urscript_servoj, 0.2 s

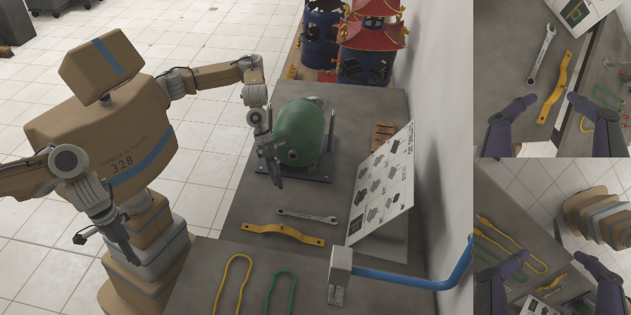R joints 147 41 -120 108 -76 42 1, 366 -278 283, 5 16 -99, -90 44 3, 69, tips 0 -44 146, 0 43 147. L joints 98 50 -90 111 -64 -14 -72, 497 232 145, 50 -26 -83, 61 -57 55, 46, tips 0 32 146, 0 -31 147. Torso joints 456. Base. Camera 943 -579 1066, -46 60 -65, 83 56 -6
servoj([2.5667, 0.7136, -2.0954, 1.8783, -1.3309, 0.7338, 0.0092]) # right
rq_move(115) # right
set_thumb([0.000, -0.044, 0.146]) # right
set_index([0.000, 0.043, 0.147]) # right
servoj([1.7023, 0.8665, -1.5691, 1.9384, -1.1111, -0.2400, -1.2508]) # left
rq_move(161) # left
set_thumb([0.000, 0.032, 0.146]) # left
set_index([0.000, -0.031, 0.147]) # left
set_torso([0.456])
set_base([0.000, 0.000, 0.0000])

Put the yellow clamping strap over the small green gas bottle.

servoj([2.5654, 0.7106, -2.0963, 1.8755, -1.3308, 0.7334, 0.0077]) # right
rq_move(114) # right
servoj([1.7013, 0.8654, -1.5695, 1.9364, -1.1098, -0.2408, -1.2518]) # left
set_base([-0.010, 0.048, -0.1189])
